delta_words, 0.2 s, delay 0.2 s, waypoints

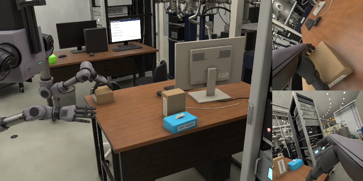R -258 538 1134, 85 37 36, 51 -48 -71, 96, tips 15 -12 123, 26 105 124, 5 106 125, -16 106 122, -40 102 103. L -277 639 1680, -14 96 22, -92 -5 -38, 96, tips 15 14 121, 28 -120 114, 5 -119 119, -17 -118 115, -42 -111 97. Base. Camera 1460, -2 36 93, 100 5 0

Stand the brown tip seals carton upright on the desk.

R right 0 tipaway 0 L up 2 tipaway 0t500519487i501489491m500487488r499487488l497489489 B501500501
